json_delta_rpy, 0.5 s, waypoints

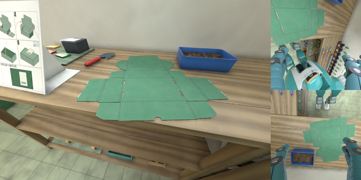R 406 -169 402, 0 0 -100, 0 100 0, 126, tips 0 -75 146, 12 74 147, -12 74 147. L 442 52 328, -24 -61 -76, 1 -78 62, 126, tips 0 75 145, 12 -74 147, -12 -74 147. Base. Head 4 40. Camera 193 6 239, 76 5 -65, 7 -100 0

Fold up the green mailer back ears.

{"right": {"position": {"x": -0.8, "y": 0.6, "z": -0.1}, "rotation": {"roll": -0.1, "pitch": 0.0, "yaw": 0.0}}, "left": {"position": {"x": 42.2, "y": -46.6, "z": -92.5}, "rotation": {"roll": -13.3, "pitch": 9.5, "yaw": 20.5}}, "base": {"forward": 0.0, "left": 0.3, "turn_left": 0.0}, "head": {"pan": 0.0, "tilt": -0.1}}
